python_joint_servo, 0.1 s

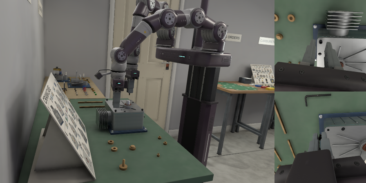R joints -21 43 32 94 -2 12 -151, 397 -64 152, -1 -1 -100, 11 99 -1, 9. L joints -9 72 14 51 0 44 166, 578 105 139, 0 0 -100, -39 -92 0, 24. Torso joints 907. Base. Camera 1048 922 426, -57 -79 -23, -82 56 8
right.servo_j([-0.362, 0.750, 0.552, 1.637, -0.037, 0.212, -2.634])
right.gripper.move(0.009)
left.servo_j([-0.161, 1.249, 0.251, 0.884, 0.002, 0.759, 2.899])
left.gripper.move(0.024)
torso.move(0.907)
base.move(0.000, 0.000, 0.000)

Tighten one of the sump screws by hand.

right.servo_j([-0.402, 0.796, 0.536, 1.584, -0.005, 0.230, -2.689])
right.gripper.move(0.000)
left.servo_j([-0.161, 1.245, 0.255, 0.889, 0.003, 0.750, 2.897])
